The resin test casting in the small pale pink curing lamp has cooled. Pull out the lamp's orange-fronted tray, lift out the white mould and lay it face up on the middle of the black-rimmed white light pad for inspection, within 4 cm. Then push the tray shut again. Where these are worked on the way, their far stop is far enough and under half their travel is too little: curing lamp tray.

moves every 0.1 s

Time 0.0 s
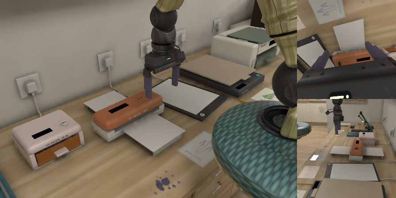C530 R511599433501600500428500431110e543476401

hold
R491501496
R477504491501500501500
R463507485502500502500
R454509481502500502500
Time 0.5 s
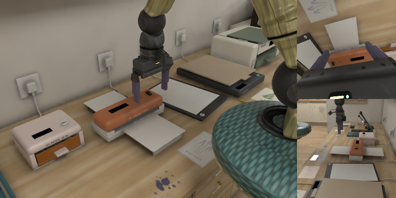C530 R500601428499600501428500431110e538478399

R450510479502499503500
R448510478503499503500
R448510478503500503500
R448509478502500503500
R448510479502500503500
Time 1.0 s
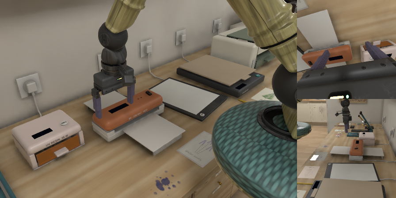C530 R472606417495600506428500430110e521486391

R448510479502499503500
R448510478503499503500
R448509479503500503500
R451509480502500503500
R454509481502500503500
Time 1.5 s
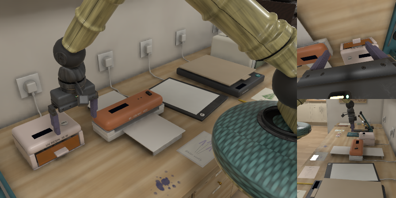C530 R444612405490599510429500430110e506499381

R463507485502499503500
R473504489
R485502494
hold
hold
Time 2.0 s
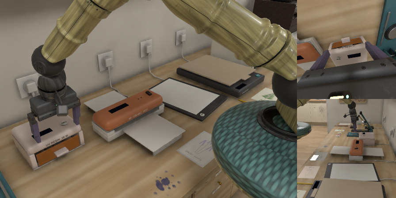C530 R434614401488599512429500429110e500507377

R500499500
hold
R500500500500500500460
R500508501500500500460
R499519503501501500466
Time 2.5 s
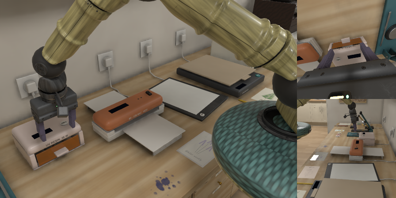C530 R434616401488599512429500430071e500508377

R498530505
R498535506
R499533506
R498527505
R498521503
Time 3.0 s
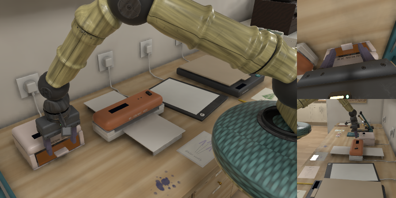C530 R433631404488598513429500430068e494519379

R498519503
R498517503
R498516502
R499511501
R500504501
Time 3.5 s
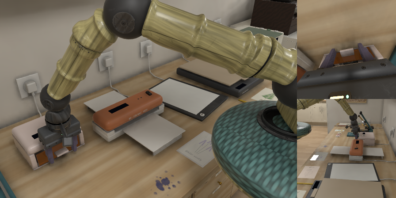C530 R432641405488598513429500430068e491526380

R500500501
R500500501500500500465
R500500500
hold
R501499499
hold
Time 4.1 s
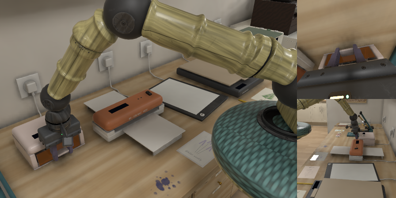C530 R432641405488598513428500430039e491526381

R501499499500500500492
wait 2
R509499491
R517499483
R521499478
R521499478
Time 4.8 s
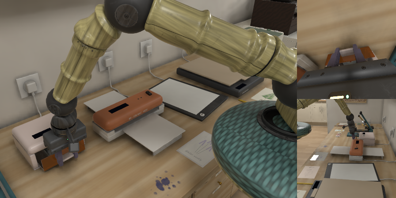C530 R438641399487598513428500430039e492522377

R521499478
R521500478
R521500478
R521500479
R518500482
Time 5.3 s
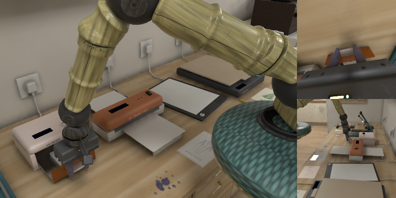C530 R448641388487598513428500430040e495516368

R514500486
R510500490
R507500493
R504500496
hold
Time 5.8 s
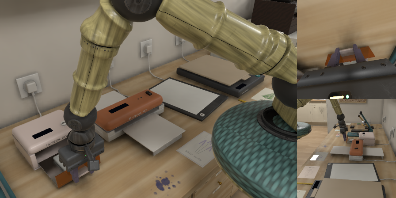C530 R453641384487598513428500430040e497514365

hold
R500500500500500500500
hold
hold
hold
R500500500500500500516
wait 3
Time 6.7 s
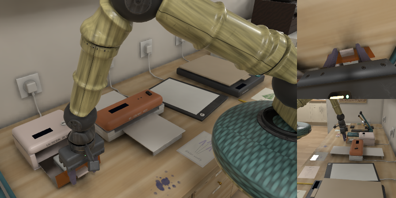C530 R453641384487598513428500430056e496514365

R500494500500500500534
R501482499
R502471498500500499500
R502465499
R497467503
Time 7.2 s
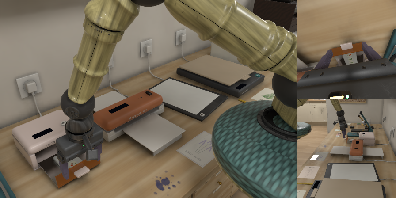C530 R453630383488598513428500430090e501506364

R488476513
R481486521
R477496525499500499500
R478502524
R482504519
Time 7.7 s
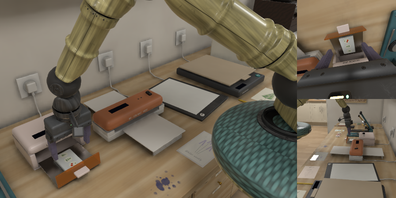C530 R445623392489599512428501430090e500507372

R488502512
hold
R499500501
R500500500
hold
R500504501500500501495
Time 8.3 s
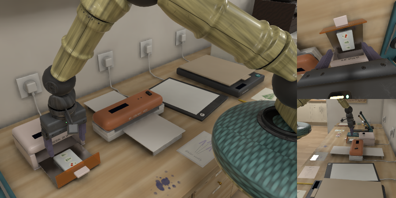C530 R440624396489599512428501430090e499509374

R498515503
R496525504
R496527504501500501500
R498523503
R500519501
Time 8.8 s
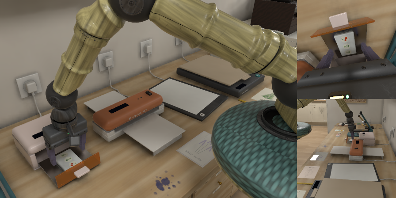C530 R439634398488598513428500430085e494517375

R500515500
R500512500
R500507500
R500503500
hold
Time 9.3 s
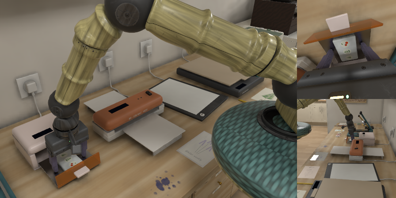C530 R439641398487598513428500430085e492521375

R500500500500500500468
hold
hold
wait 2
R500499500
hold
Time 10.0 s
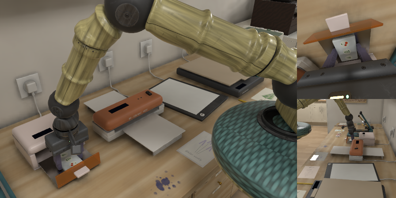C530 R439641398487598513428500430059e492521375

hold
hold
R500500500500500500495
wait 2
R502486499
R504473497
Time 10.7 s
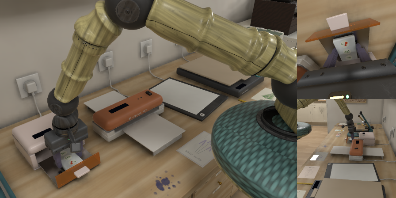C530 R439639398487598513429500430057e493520375

R505466496
R506465495499500499500
R506460496
R509458499
R519465512500499500500
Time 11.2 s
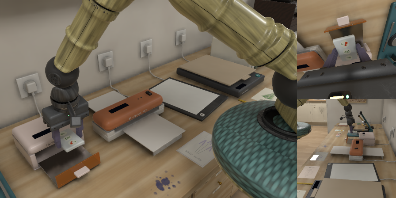C530 R443617397488599512429500430057e502505374

R530479528
R535492539500499500500
R536498542
R536499542500499500500
R537499542500499500500
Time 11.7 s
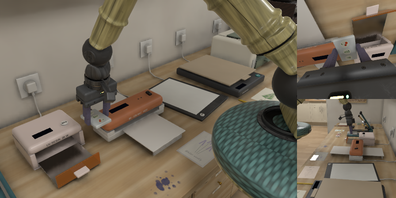C530 R462614418487599511430499428057e512494388

R537500543501499500500
R537500542501499499500
R536500541500499499500
R536499542500499500500
R536499543500498500500
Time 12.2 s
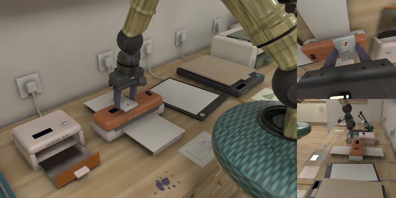C530 R481614441487599512432500427057e523490406

R536500542
R536500542500499500500
R537499542
R537499542501499500500
R536500541
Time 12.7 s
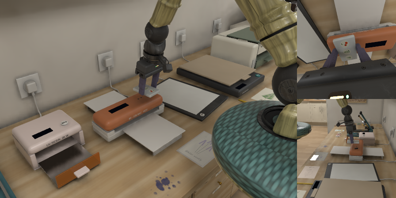C530 R501614464487598512434500425057e537490424

R536500541500499500500
R536499542500498500500
R536500542
R536500542500499500500
R537499541
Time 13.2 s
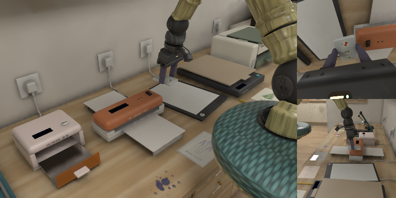C530 R520614486487599511436500423057e553494438

R536499541501499500500
R535502540
R532507536500498500500
R525518529
R517530521
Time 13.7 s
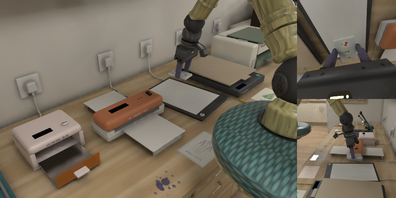C530 R536619505486598510437499422057e567502450

R508538510
R503540503
R500534500
R499526500
R499519499
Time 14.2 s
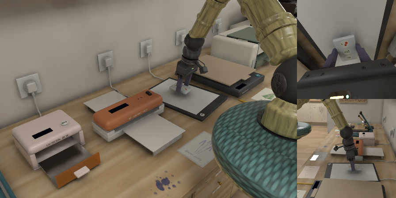C530 R537636507486598511437500422057e566515458

R500514499
R500507500
R500502500
hold
hold
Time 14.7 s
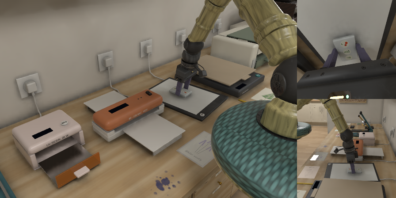C530 R537640507486598511437500422057e566518460

hold
hold
hold
R496499499
hold
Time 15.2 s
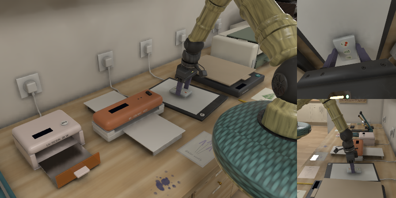C530 R537640507486598511438500422057e566518459

hold
hold
hold
R501500500
R501502500
R501505500
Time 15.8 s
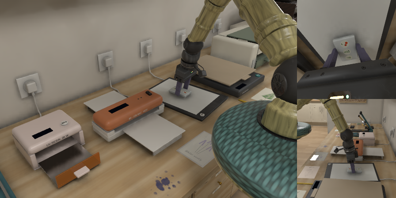C530 R537640507486598511437500422057e565518460

R501506500
R501505500
R500499499
R501499499
hold
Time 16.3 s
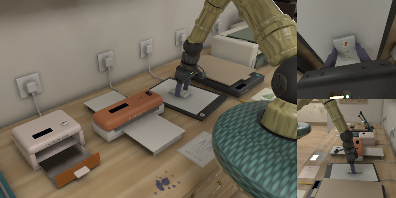C530 R536642507486598511437500422057e565519460

hold
hold
hold
R500499500500500500521
hold
